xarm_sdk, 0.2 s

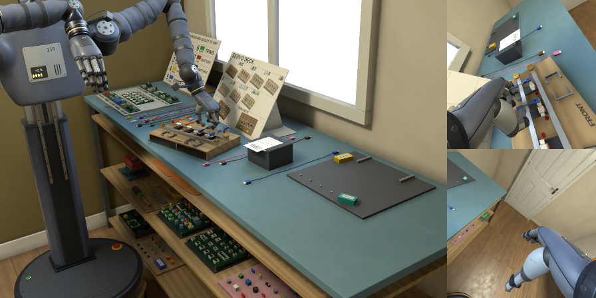R 435 73 1168, 0 0 -100, 100 0 0, 96, tips 15 -12 123, 21 106 124, 4 106 125, -13 107 122, -28 104 102. L 254 520 864, -8 -6 -99, -91 -41 10, 7, tips 17 -31 107, 18 -62 108, 6 -43 73, -10 -41 63, -22 -40 57. Base. Camera 1828 -321 1544, -80 46 -40, 52 85 -5
right.set_servo_cartesian([434.9, 73.3, 1167.8, -180.0, 0.0, 90.0])
right.set_gripper_position(850)
right.move_thumb(14.9, -12.1, 123.1)
right.move_index(21.1, 105.7, 124.2)
right.move_middle(3.9, 106.3, 125.3)
right.move_ring(-12.6, 106.7, 121.6)
right.move_little(-28.2, 104.4, 102.2)
left.set_servo_cartesian([254.1, 519.6, 864.4, 174.2, -1.1, -65.4])
left.set_gripper_position(58)
left.move_thumb(17.3, -31.1, 106.7)
left.move_index(17.8, -62.5, 107.8)
left.move_middle(6.3, -42.9, 72.6)
left.move_ring(-9.7, -40.9, 62.6)
left.move_little(-22.1, -40.2, 56.8)
base.move(0.0, 0.0, 0.0)

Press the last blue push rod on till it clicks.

right.set_servo_cartesian([434.8, 73.1, 1167.9, -180.0, 0.0, 90.0])
right.move_thumb(14.9, -12.0, 123.1)
left.set_servo_cartesian([249.5, 523.9, 867.1, 175.1, -0.4, -58.4])
left.set_gripper_position(60)
left.move_thumb(17.3, -31.0, 106.7)
left.move_index(17.8, -62.3, 107.7)
left.move_middle(6.3, -43.9, 74.2)
left.move_ring(-9.7, -40.9, 64.6)
left.move_little(-22.0, -40.3, 58.1)
base.move(-0.1, 0.0, 0.0)
